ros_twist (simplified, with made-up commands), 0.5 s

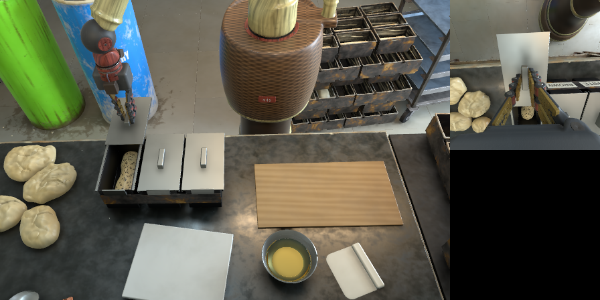R 413 -418 126, 0 0 -100, -10 100 0, 15. Camera 1139 -6 946, -60 -10 -80, -11 99 -4

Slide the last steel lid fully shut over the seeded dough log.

twist: {linear: {x: 0.139, y: 0.013, z: 0.000}, angular: {x: 0.00, y: 0.00, z: 0.00}}
gripper: {position: 0.000}
